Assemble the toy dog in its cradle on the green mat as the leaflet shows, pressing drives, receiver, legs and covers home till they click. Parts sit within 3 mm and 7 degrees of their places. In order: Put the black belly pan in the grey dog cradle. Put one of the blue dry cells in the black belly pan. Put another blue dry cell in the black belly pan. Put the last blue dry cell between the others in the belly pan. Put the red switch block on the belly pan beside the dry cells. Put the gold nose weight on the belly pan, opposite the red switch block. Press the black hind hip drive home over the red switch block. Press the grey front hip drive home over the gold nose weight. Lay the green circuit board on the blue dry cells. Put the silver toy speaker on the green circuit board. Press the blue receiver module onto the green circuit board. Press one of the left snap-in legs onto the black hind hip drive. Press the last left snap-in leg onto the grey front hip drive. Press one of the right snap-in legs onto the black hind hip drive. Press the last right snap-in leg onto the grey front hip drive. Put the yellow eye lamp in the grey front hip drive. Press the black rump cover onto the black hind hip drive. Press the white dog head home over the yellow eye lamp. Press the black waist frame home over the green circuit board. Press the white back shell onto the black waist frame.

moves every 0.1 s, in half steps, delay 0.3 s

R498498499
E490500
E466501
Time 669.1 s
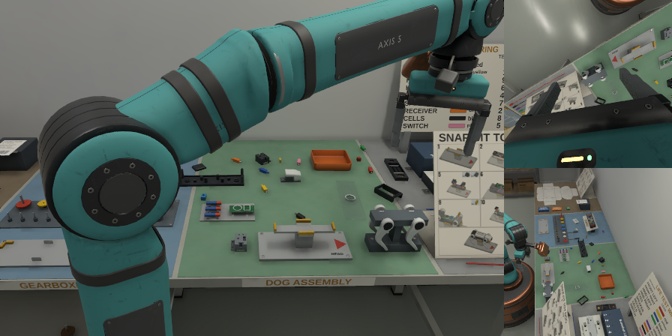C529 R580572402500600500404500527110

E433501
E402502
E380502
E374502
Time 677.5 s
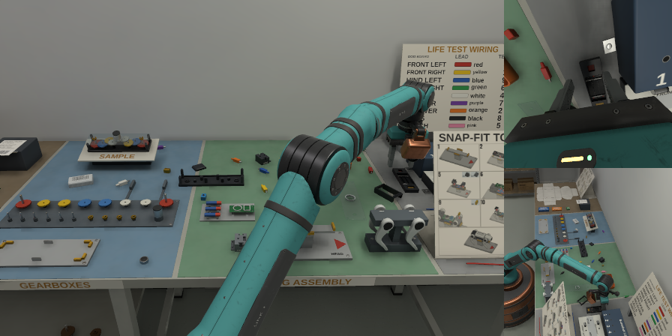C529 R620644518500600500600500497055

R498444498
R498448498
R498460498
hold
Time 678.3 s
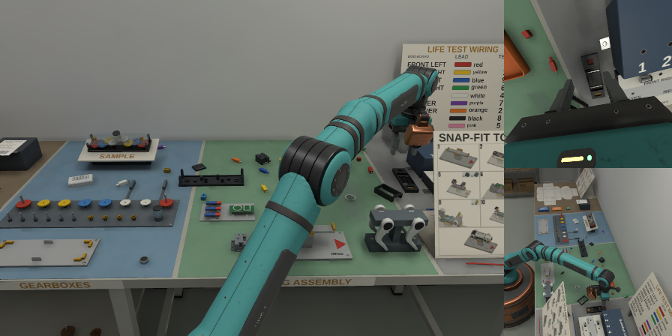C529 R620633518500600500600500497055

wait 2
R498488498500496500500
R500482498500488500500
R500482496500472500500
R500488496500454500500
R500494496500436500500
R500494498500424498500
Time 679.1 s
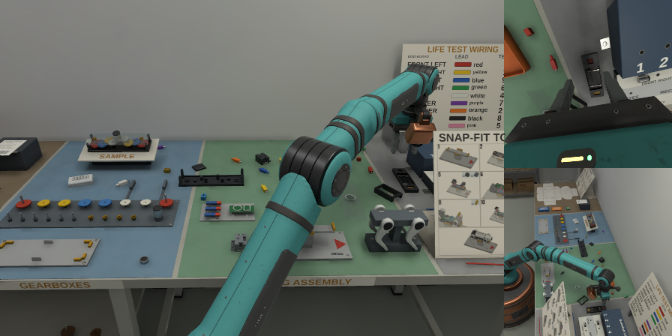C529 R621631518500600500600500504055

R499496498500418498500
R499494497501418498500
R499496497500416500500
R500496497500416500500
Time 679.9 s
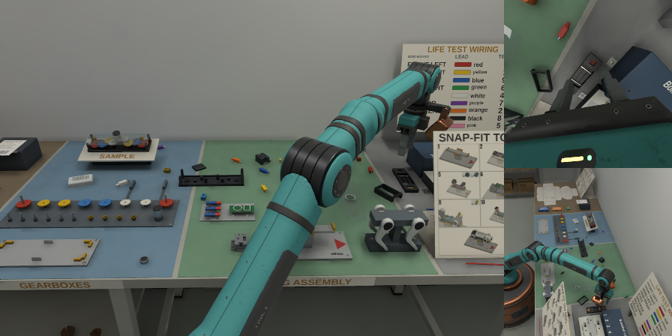C529 R621631518500600500552500585055

R499496498502416499500
R499496496502416500500
R500498496500416500500
R498498496500416500500
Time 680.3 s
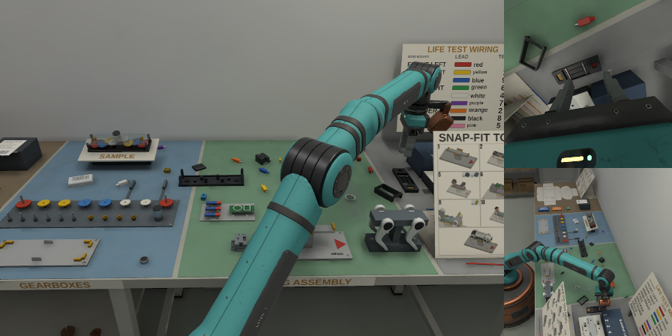C529 R621631517500600500502500600055

R499500498500416500500
R499500497501416498500
R499502497501416498500
R500504497500416500500
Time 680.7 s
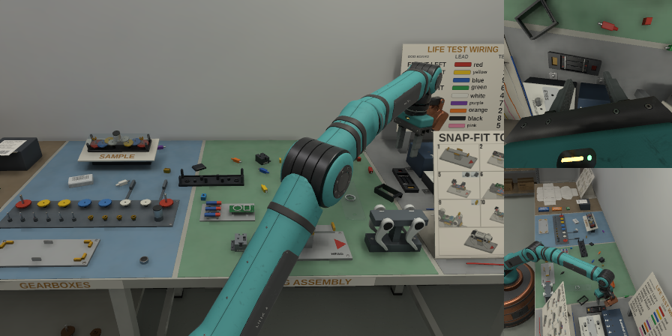C529 R622631517499600500451500587055

R500506497500416500500
R500510497500418500500
R498514497500422500500
R498520496500428500500
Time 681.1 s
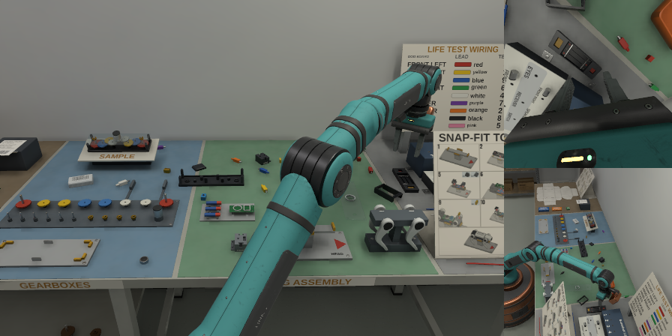C529 R622632517500600499413500550055

R499534496500448500500
R499548496500470500500
R500548498
R500536498
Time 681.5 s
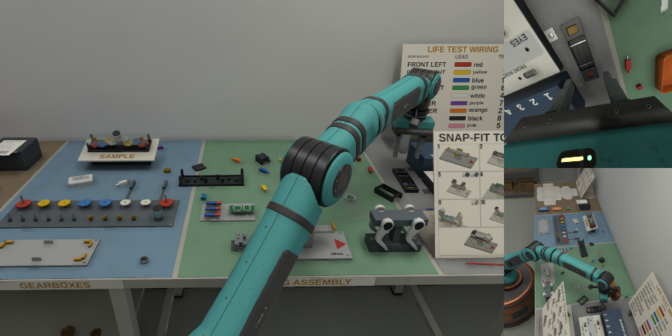C529 R622637516500600499400500507055

R498518498
R498506498
hold
hold
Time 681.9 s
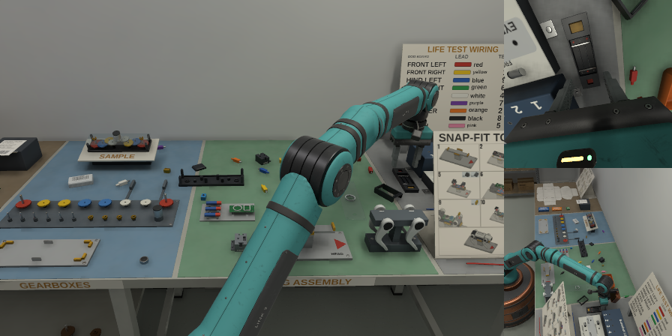C529 R623644516500600499400500502055

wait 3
R496504498
R496514500
R498526500502498500500
R498534500
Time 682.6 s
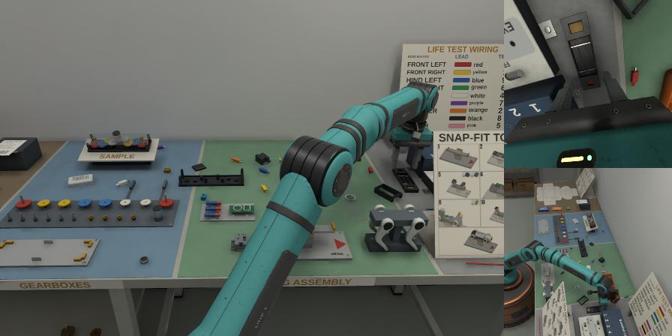C529 R623645516500600499400500502055

R498530498
R498522498
hold
R498502498
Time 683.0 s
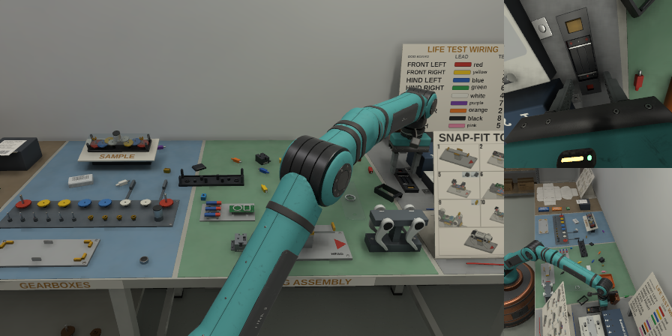C529 R623651516500600500400500502055

hold
hold
hold
hold
hold
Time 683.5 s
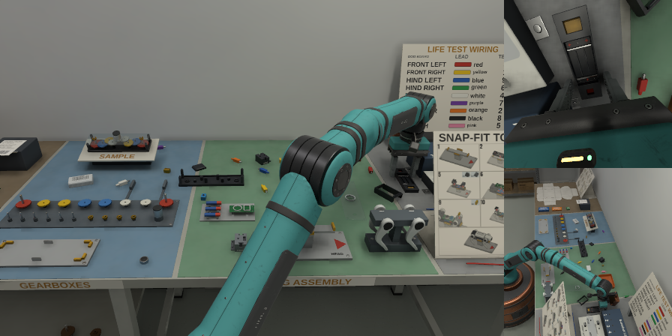C529 R622652516500600500400500502055

R498496498500500500482
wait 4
R498496500500500500495
hold
hold
hold
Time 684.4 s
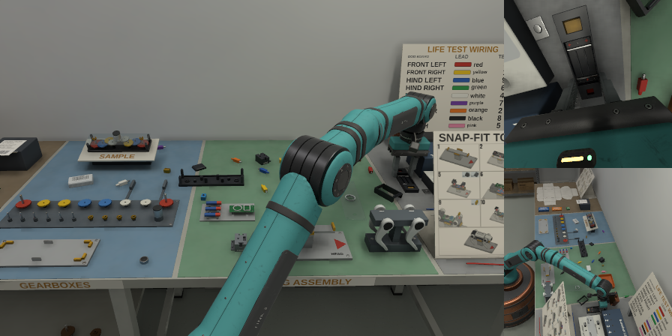C529 R622652516500600500400500502041

R498482498
R496464498
R492430494
R482404486
R462384467
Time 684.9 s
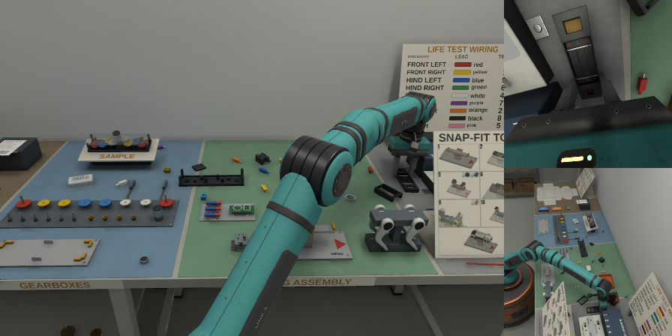C529 R623651516500600500400500502041

R439382447500496500500
R419396427500486500500
R407418417500474500500
R401446412500462500500
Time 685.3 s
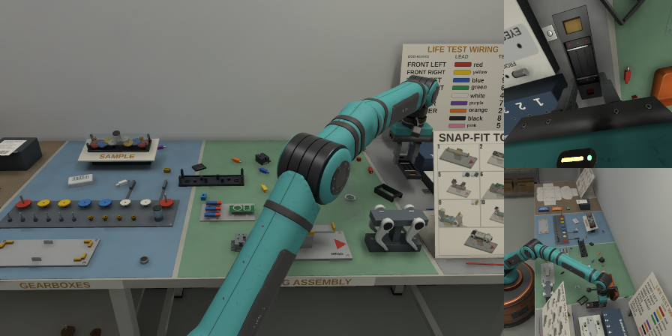C529 R618635513500600500400500501041

R399464411500456500500
R398482412498452500500
R402490413498450502500
R404496414499446502500
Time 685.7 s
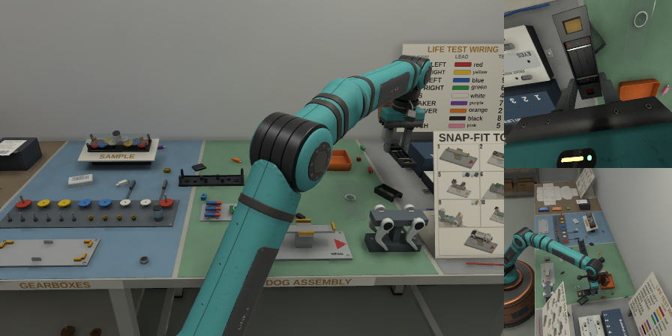C529 R602621498500600501401500484041

R406496416499444502500
R405496417500444500500
R405496418500444500500
R405496419500444500500
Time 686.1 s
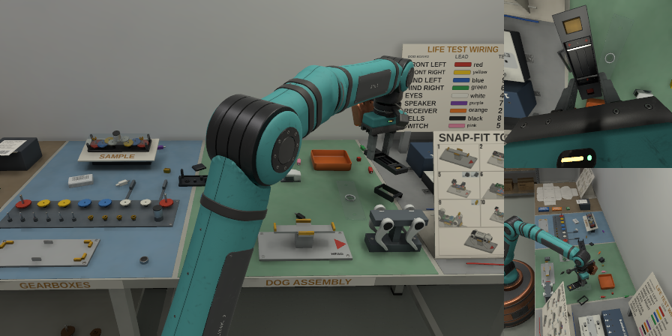C529 R585620483500600500412500453041

R408496420499442502500
R408496419499444501500
R407496418498444501500
R404496415500446500500
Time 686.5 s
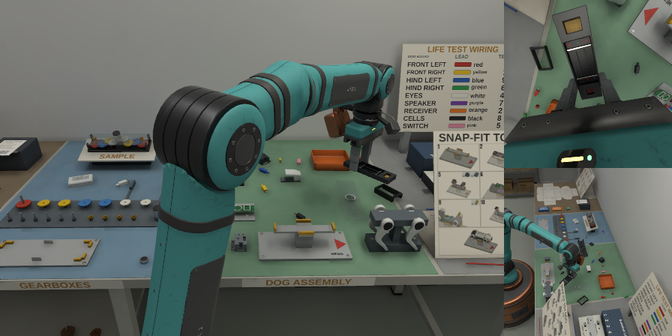C529 R568620468500600500434501425041

R402496414500446500500
R401498412500448500500
R399500411498452501500
R401506413499458502500
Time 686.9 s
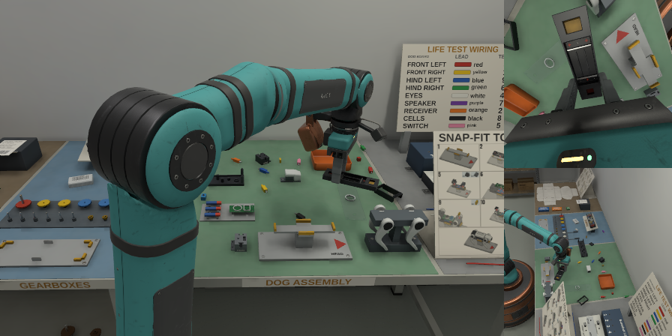C529 R551620453500600500464500407041

R406516418498464502500
R423536433500474502500
R444550450500486500500
R468550472500494500500
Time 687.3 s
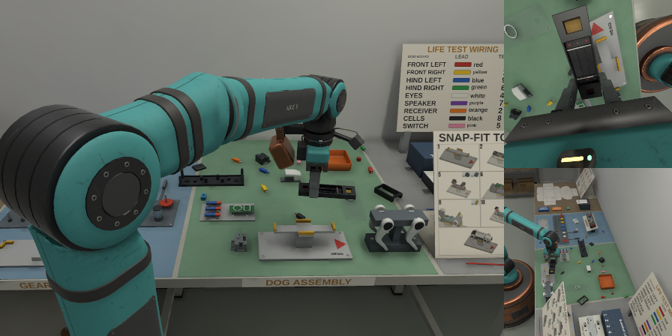C529 R533621438500600500493500400041

R486538486
R496522496
hold
hold
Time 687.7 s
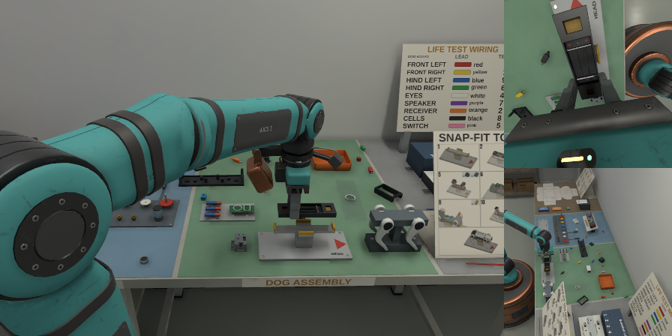C529 R524629429500600500503500400041

hold
hold
R498498498
hold
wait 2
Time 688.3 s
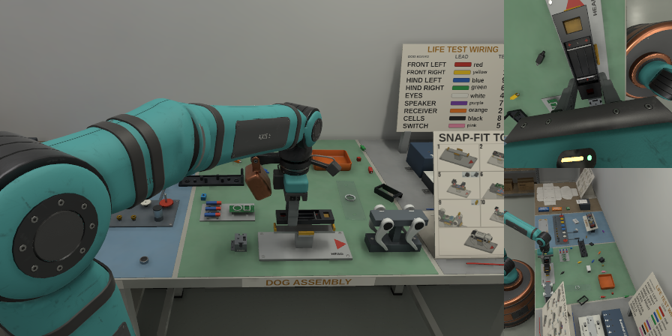C529 R524632429500600500503500400041

hold
R500498498
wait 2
R502504498
R504512498500498500500
R504518498
R502522498
R500518498
R498514498
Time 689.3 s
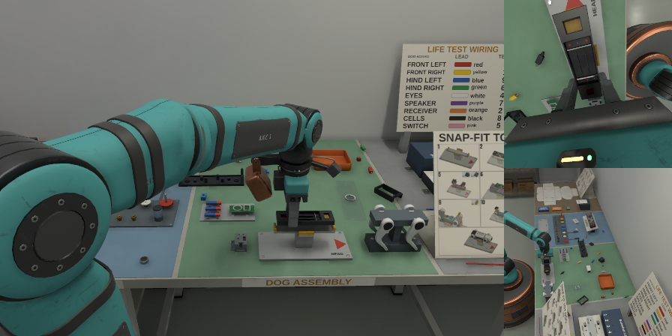C529 R524633429500600500503500400041

R498510498
R498508498
R500510498500500502504
R500508498
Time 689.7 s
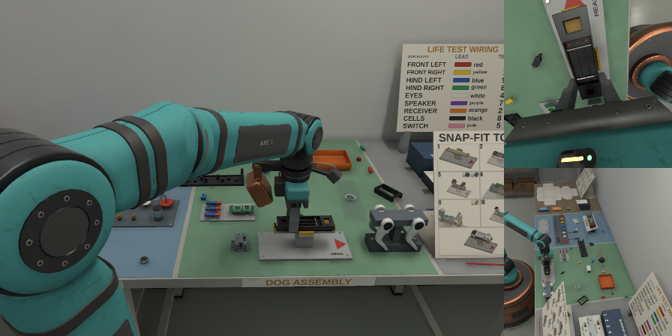C529 R524636429500600500504500400041

R500506498
hold
hold
hold
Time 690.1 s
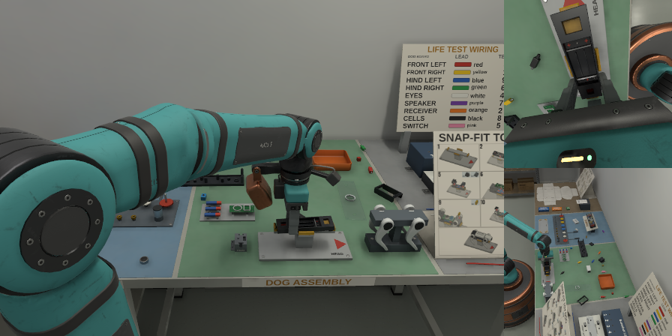C529 R524638429500600500504500400041

hold
R500498498
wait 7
R500498498500500500510
R500498498500500500508
hold
hold
hold
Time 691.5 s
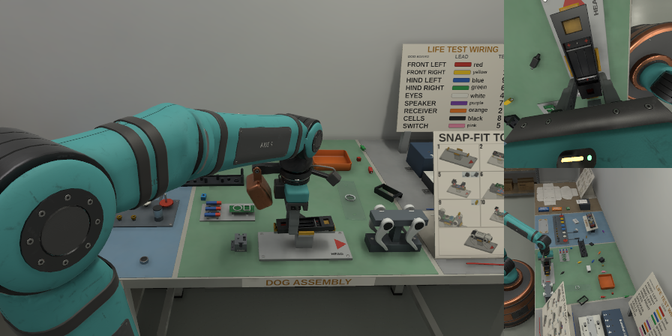C529 R524638429500600500504500400050

hold
R498488500500500500506
R496474502500502500500
R481454513500508500500
R463444527500516500500
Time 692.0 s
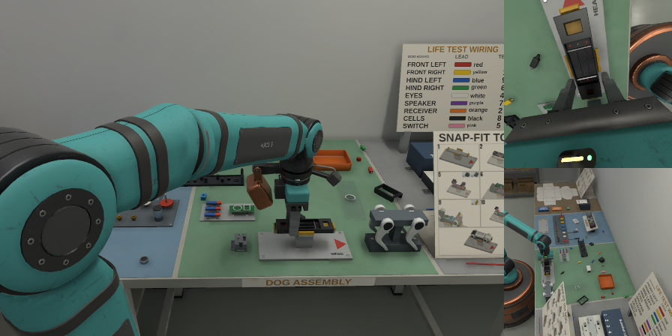C529 R524638429500600500504500400051

R441456543500532500500
R428476554500550500500
R425492557500564500500
R428498557502570500500
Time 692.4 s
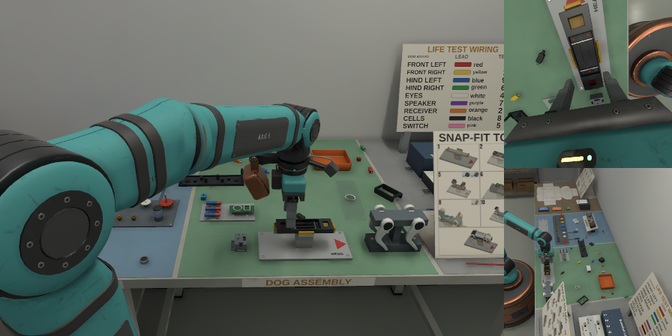C529 R520630432500600500497500400055

R431498553502572501500
R433498549503574501500
R435498549501574502500
R436500548501576502500
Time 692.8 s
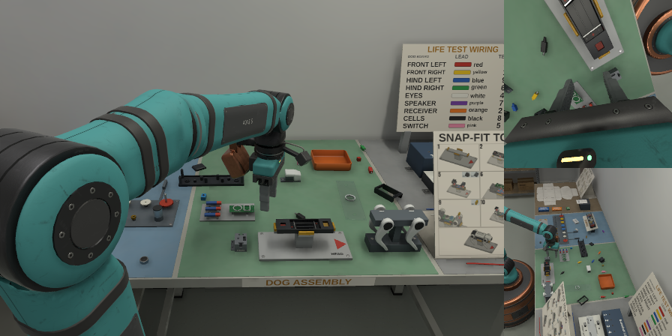C529 R507628443501600500459500409055

R437500549501574502500
R434500548501574501500
R431502552500572500500
R429506554500570500500
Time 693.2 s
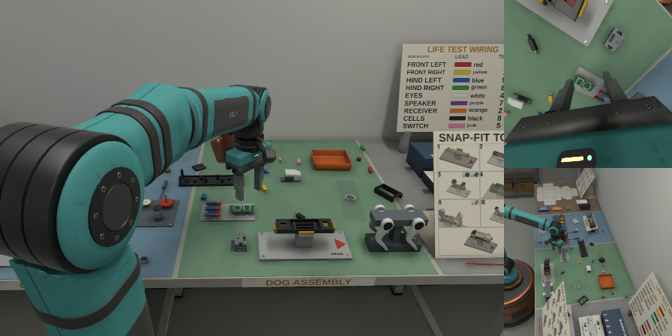C529 R496628452500600500422500437055

R427522557502562501500
R431538553502552501500
R443556543502534500500
R461564530500518500500
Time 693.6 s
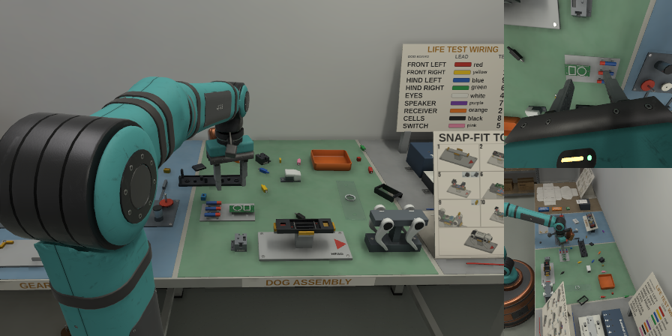C529 R484629462500600499403500478055

R477556515
R490542506
R498522500502500502500
hold
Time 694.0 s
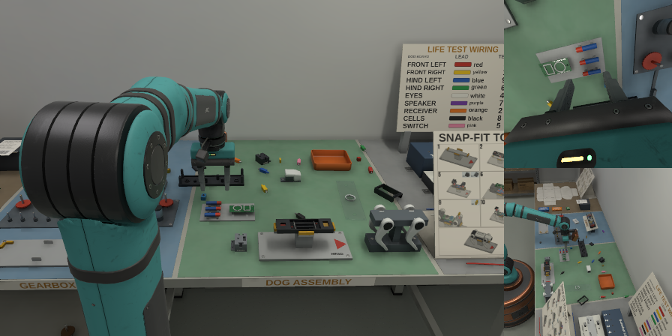C529 R474640469501600500400501498055

hold
hold
hold
hold
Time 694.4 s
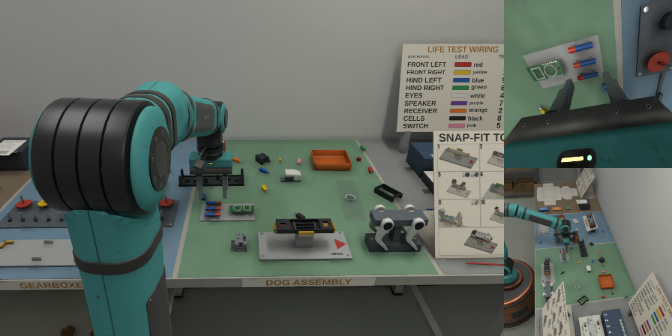C529 R473644470500600500400500498055

hold
R500510496
R500522494500498500500
R502528496
R502526498
R500516498
hold
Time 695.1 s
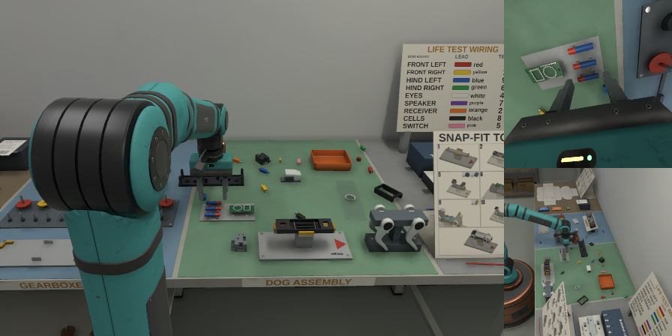C529 R473647469500600500400500497055

hold
hold
hold
hold
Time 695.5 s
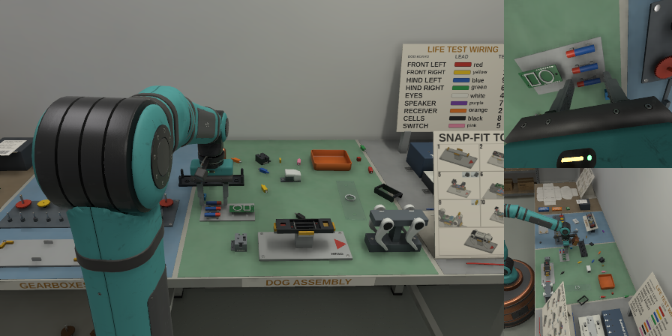C529 R473650469500600500400500497055

hold
R500498498500500500485
hold
hold
R500498498500500500493
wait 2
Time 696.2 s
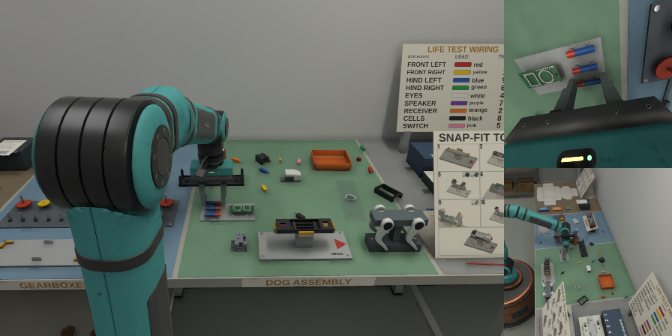C529 R473650469500600500400500497043

R500484498
R502468498
R506440494
R516420488
R543406471
R571410454
R598432435
